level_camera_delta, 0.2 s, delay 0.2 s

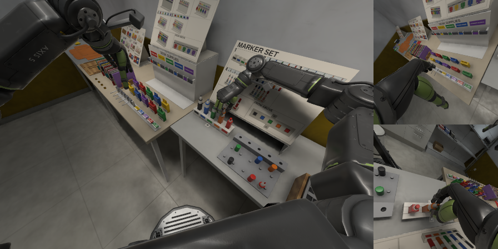R 177 412 440, 1 100 0, -96 1 -28, 13, tips 15 32 124, 24 61 125, 6 59 125, -10 40 61, -21 39 55. L -211 224 419, 0 100 0, 21 0 -98, 96, tips 15 12 123, 21 -106 124, 4 -106 125, -13 -107 122, -28 -104 102. Base. Camera 525, 0 76 66, 100 0 0

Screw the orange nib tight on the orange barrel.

R499501499500588501487t502513496i499494498m500493497r500501497l500500498 L500501500 B500500500
